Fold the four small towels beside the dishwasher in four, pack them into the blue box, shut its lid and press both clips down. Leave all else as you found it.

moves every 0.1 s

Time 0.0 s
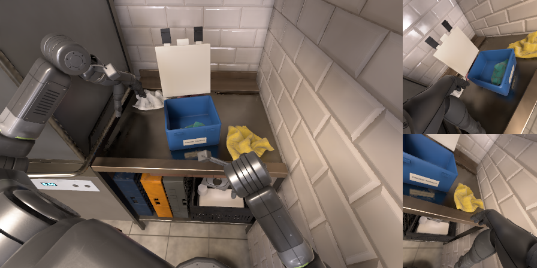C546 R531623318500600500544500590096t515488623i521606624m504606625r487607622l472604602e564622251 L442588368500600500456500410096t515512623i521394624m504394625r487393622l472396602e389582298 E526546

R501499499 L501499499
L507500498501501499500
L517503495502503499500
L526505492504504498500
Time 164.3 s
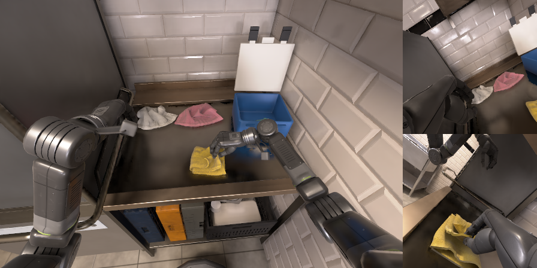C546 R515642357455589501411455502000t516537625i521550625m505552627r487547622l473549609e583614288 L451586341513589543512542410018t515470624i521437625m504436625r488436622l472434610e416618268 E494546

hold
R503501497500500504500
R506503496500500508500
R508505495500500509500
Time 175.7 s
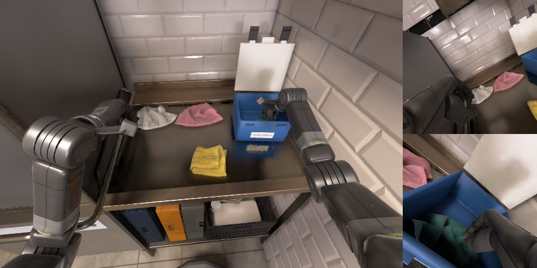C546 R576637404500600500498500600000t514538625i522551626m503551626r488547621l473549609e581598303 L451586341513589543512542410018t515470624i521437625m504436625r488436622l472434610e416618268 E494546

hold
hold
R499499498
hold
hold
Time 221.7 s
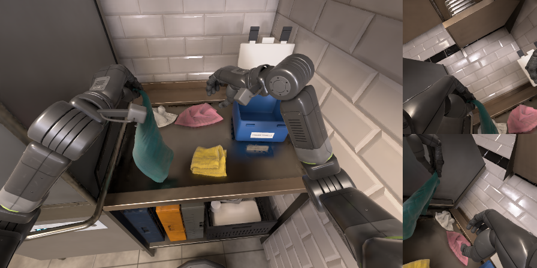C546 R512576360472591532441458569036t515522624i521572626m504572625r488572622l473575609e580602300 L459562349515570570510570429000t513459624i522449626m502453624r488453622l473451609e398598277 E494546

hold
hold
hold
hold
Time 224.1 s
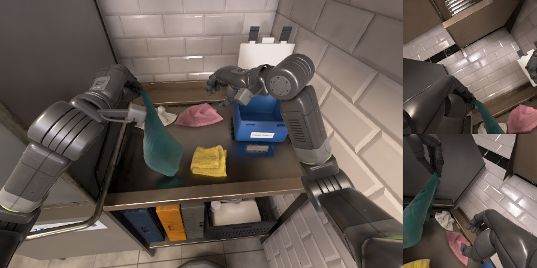C546 R512576360472591532441458569036t515522624i521572626m504572625r488572622l473575609e578603300 L459562349515570570510570429000t513459624i522449626m502453624r488453622l473451609e398598277 E494546

Re472513498
Re478509498
hold
hold
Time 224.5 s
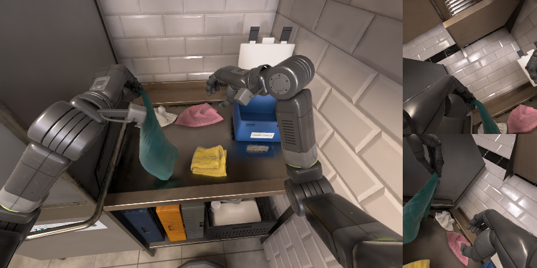C546 R512576360472591532441458569036t515522624i521572626m504572625r488572622l473575609e570607299 L459562349515570570510570429000t513459624i522449626m502453624r488453622l473451609e398598277 E494546

hold
hold
hold
hold
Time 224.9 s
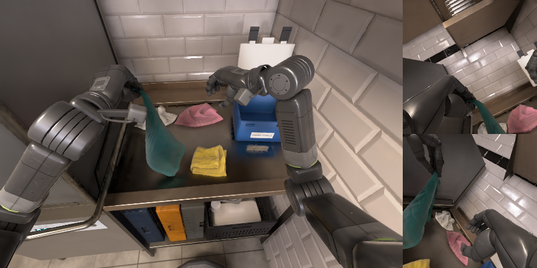C546 R512576360472591532441458569036t515522624i521572626m504572625r488572622l473575609e570607299 L459562349515570570510570429000t513459624i522449626m502453624r488453622l473451609e398598277 E494546

hold
hold
R503507497499497498500t500499500i500501499m500502500r500501500l500501500
R506516496497494496500t500493500i500506499m500507500r500507500l500507500
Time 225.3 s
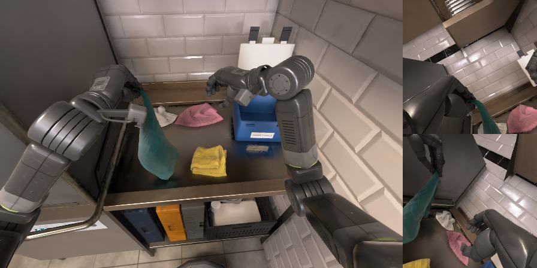C546 R512577360473591531439459568036t515521624i521572626m504572625r488572622l473575609e571607299 L459562349515570570510570429000t513459624i522449626m502453624r488453622l473451609e398598277 E494546

R510524496495492495500t500492500i500508500m500508500r500508500
R511529495494490494500r500507500l500506500
R511531494494489493500m500503500l500503500
R511531494494489493500
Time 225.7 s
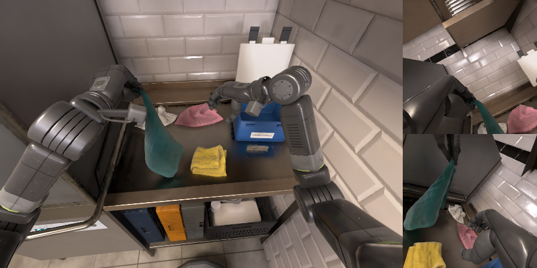C546 R517589358478596519427470561051t515514624i521580625m504580625r488580622l473582609e576609295 L459562349515570570510570429000t513459624i522449626m502453624r488453622l473451609e398598277 E494546

R510532496495489494500
R507533497496488496500e506508490
R505535497498487499500e504511487
R504537498500486501500e505512485
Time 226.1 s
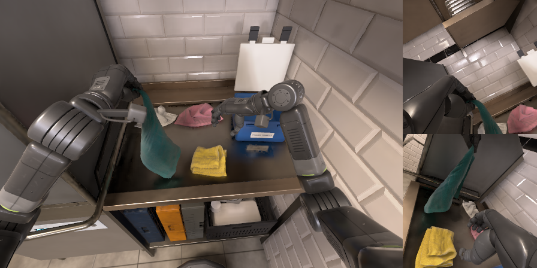C546 R520605356481598510415478548052t515514624i521580626m504580625r488581622l473583609e580612291 L459562349515570570510570429000t513459624i522449626m502453624r488453622l473451609e398598277 E494546

R504538499501486501500e504510486
R503537499501486501500
R503537499501486501500
R503537499501486501500
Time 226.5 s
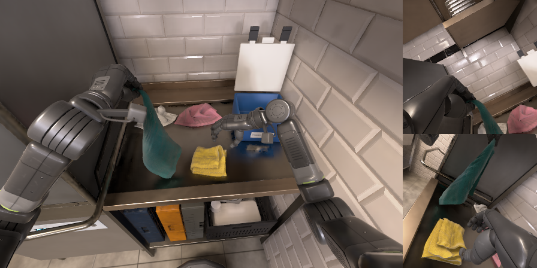C546 R521622356477597506407476528052t515514624i521580626m504580625r488581622l473583609e581616286 L459562349515570570510570429000t513459624i522449626m502453624r488453622l473451609e398598277 E494546

R503537499500486501500
R503536499500487501500
R502527499501490501500
R501518499501493501500
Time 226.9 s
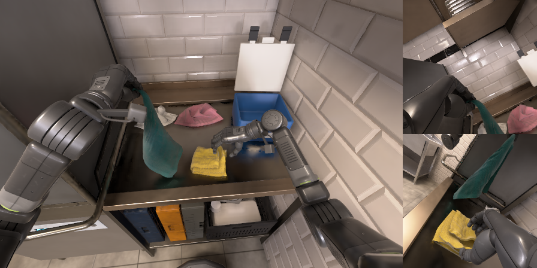C546 R523637356475597502404475510052t515514624i521580626m504580625r488581622l473583609e580616285 L459562349515570570510570429000t513459624i522449626m502453624r488453622l473451609e398598277 E494546

R500508499
R500501499500499500500
hold
hold
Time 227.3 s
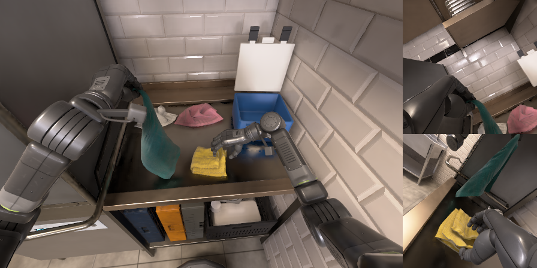C546 R523639356474597501404474507052t515514624i521580626m504580625r488581622l473583609e580616286 L459562349515570570510570429000t513459624i522449626m502453624r488453622l473451609e398598277 E494546

hold
hold
hold
hold
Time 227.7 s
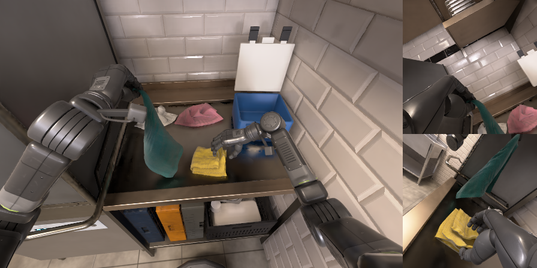C546 R523639356474597501404474507052t515514624i521580626m504580625r488581622l473583609e580616286 L459562349515570570510570429000t513459624i522449626m502453624r488453622l473451609e398598277 E494546

hold
hold
hold
hold
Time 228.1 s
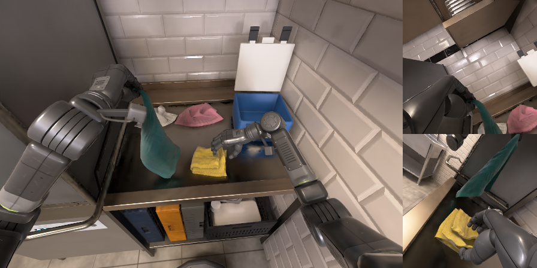C546 R523639356474597501404474507052t515514624i521580626m504580625r488581622l473583609e580616286 L459562349515570570510570429000t513459624i522449626m502453624r488453622l473451609e398598277 E494546

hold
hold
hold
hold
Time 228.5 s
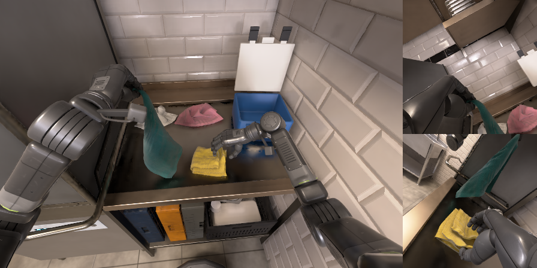C546 R523639356474597501404474507052t515514624i521580626m504580625r488581622l473583609e580616286 L459562349515570570510570429000t513459624i522449626m502453624r488453622l473451609e398598277 E494546

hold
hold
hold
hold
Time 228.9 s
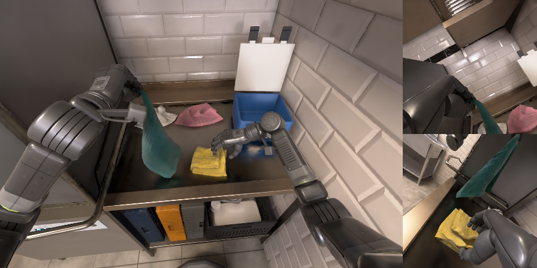C546 R523639356474597501404474507052t515514624i521580626m504580625r488581622l473583609e580616286 L459562349515570570510570429000t513459624i522449626m502453624r488453622l473451609e398598277 E494546

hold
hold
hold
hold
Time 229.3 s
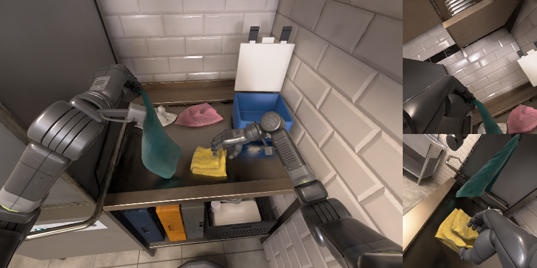C546 R523639356474597501404474507052t515514624i521580626m504580625r488581622l473583609e580616286 L459562349515570570510570429000t513459624i522449626m502453624r488453622l473451609e398598277 E494546

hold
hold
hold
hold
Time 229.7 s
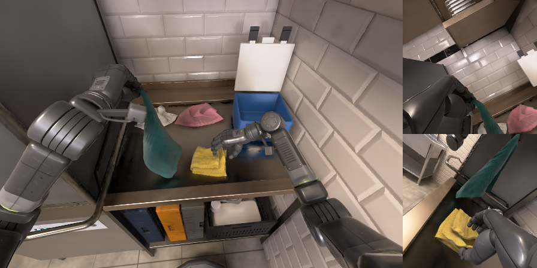C546 R523639356474597501404474507052t515514624i521580626m504580625r488581622l473583609e580616286 L459562349515570570510570429000t513459624i522449626m502453624r488453622l473451609e398598277 E494546

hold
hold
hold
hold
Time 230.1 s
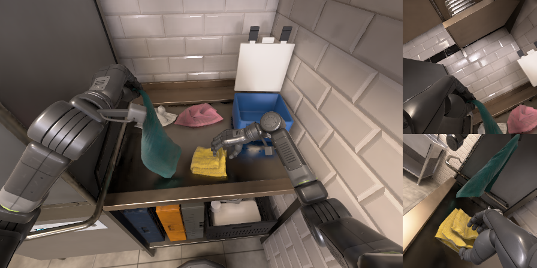C546 R523639356474597501404474507052t515514624i521580626m504580625r488581622l473583609e580616286 L459562349515570570510570429000t513459624i522449626m502453624r488453622l473451609e398598277 E494546

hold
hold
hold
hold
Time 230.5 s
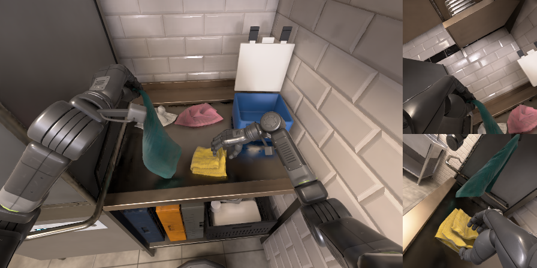C546 R523639356474597501404474507052t515514624i521580626m504580625r488581622l473583609e580616286 L459562349515570570510570429000t513459624i522449626m502453624r488453622l473451609e398598277 E494546

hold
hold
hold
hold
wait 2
